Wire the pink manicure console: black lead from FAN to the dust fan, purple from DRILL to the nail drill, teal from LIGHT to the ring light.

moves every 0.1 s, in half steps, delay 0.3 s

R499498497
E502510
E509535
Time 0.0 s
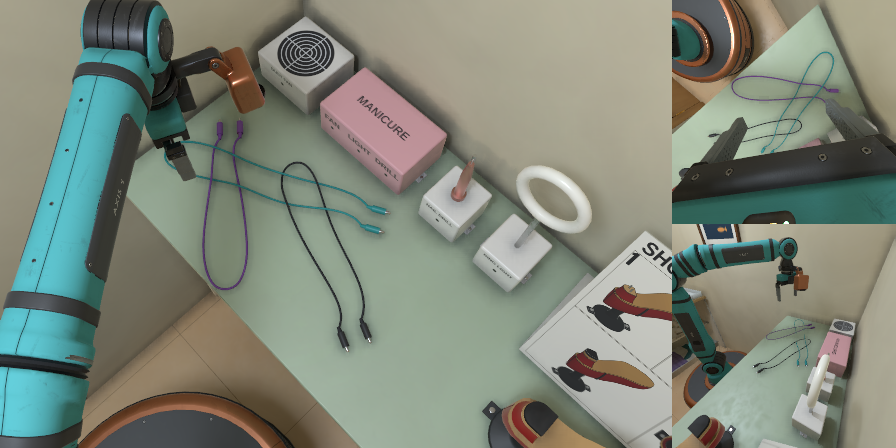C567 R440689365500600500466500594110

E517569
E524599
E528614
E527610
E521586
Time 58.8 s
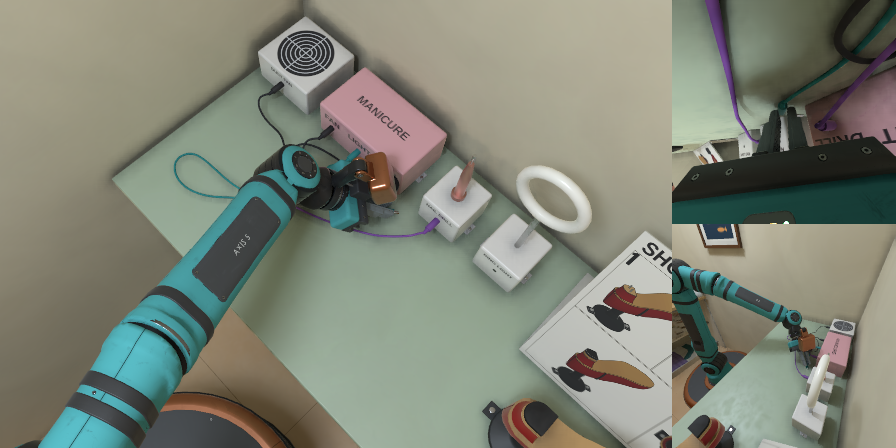C567 R523741361574567507491499600011

R498498498
R498504498
R498510498500500500480
R498508498
hold
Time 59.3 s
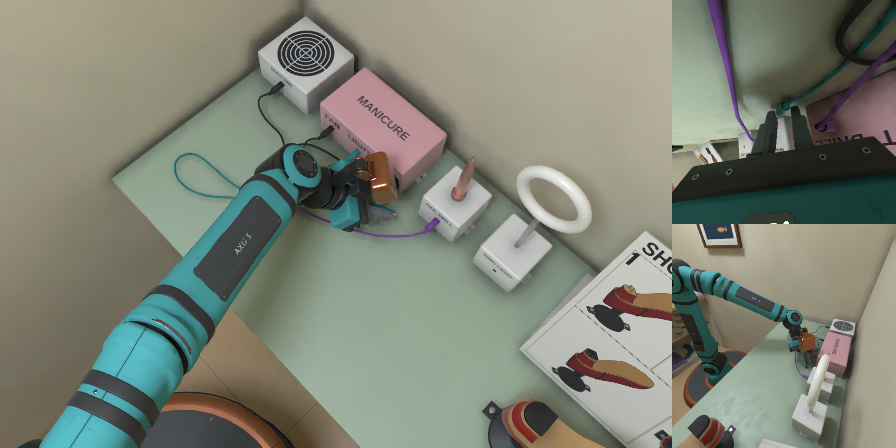C567 R523741361573568507491500600020

hold
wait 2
R500498496
R499488492
R500470482500496502500
R501450468500490500500
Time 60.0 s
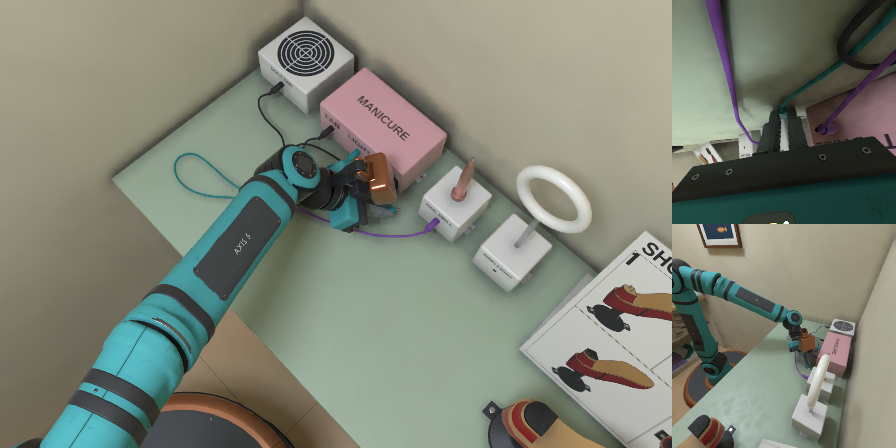C567 R523742361573568507491500600011

R507438452500480500500
R515436439502474500500
R531448430502470500500
R541462422502468498500
R555476419500466498500
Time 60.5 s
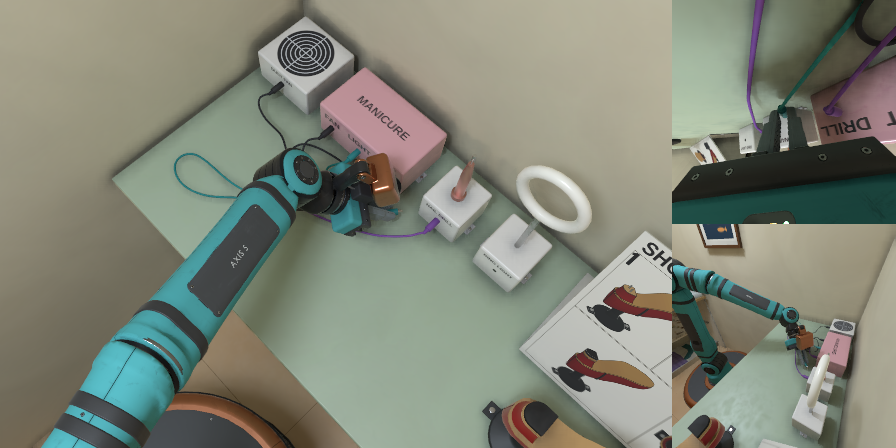C567 R523736357572568510486500599011

R560486416501466498500
R565494419501468498500
R565498421501468498500
R561502432501470498500
R557502440501474498500
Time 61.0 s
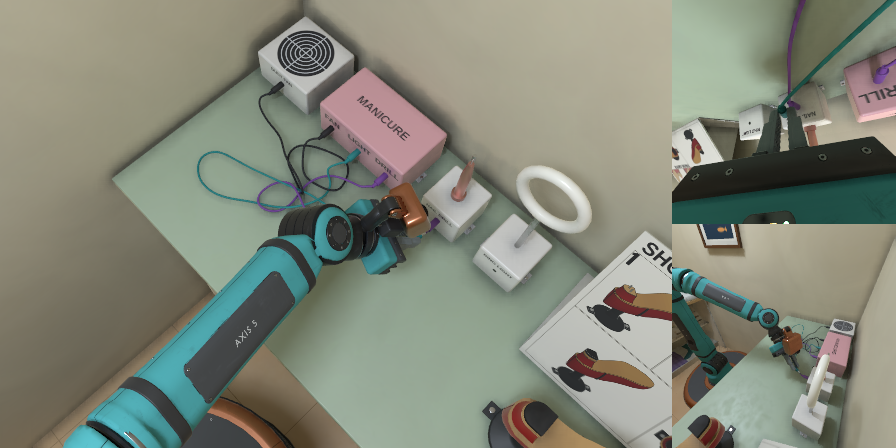C567 R533728341567568528462500592011

R554506449499476497500
R555512457498476499500
R558516463498476499500
R551514473500480500500
R540510483501486498500
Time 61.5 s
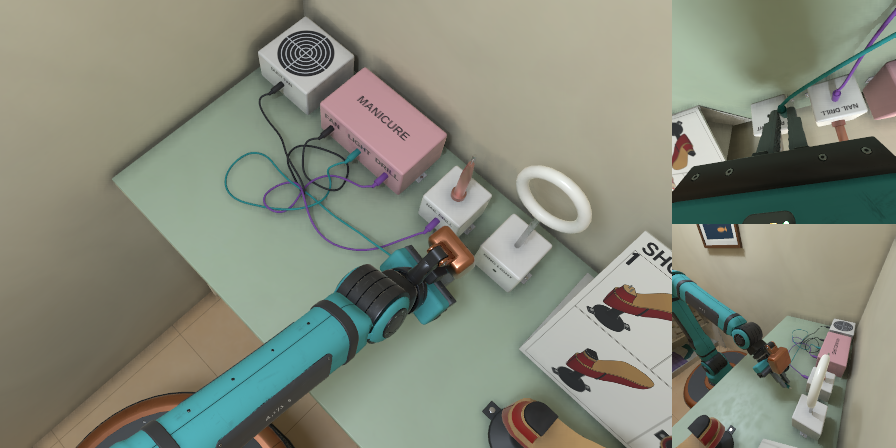C567 R547729326560568543442499582011

R522504493501492498500
hold
hold
R499498499
hold
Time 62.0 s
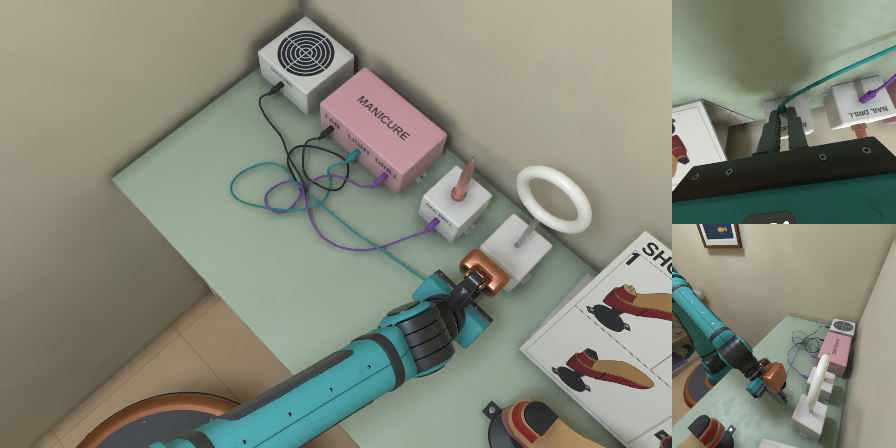C567 R556732321554568550432500574011

hold
R504500504
R510500510
R517502516
R520502522
R519502521
R516500518
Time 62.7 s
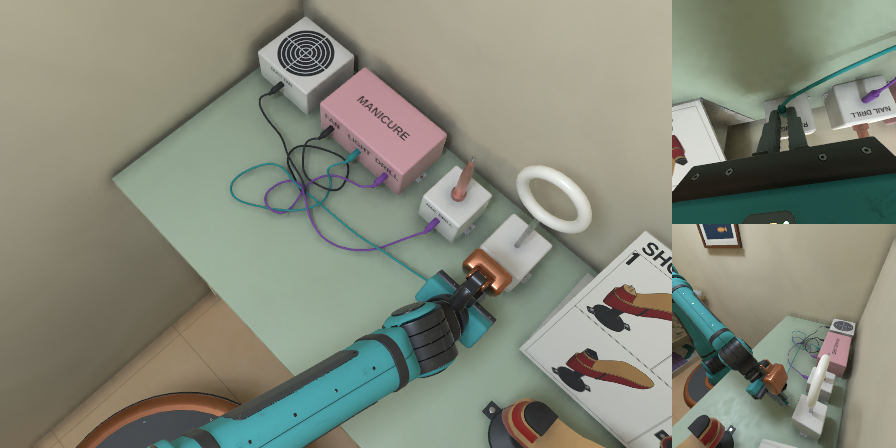C567 R558733321554567551432500573011

R515498514
R513496512
R513496512
R512496511
R510498510
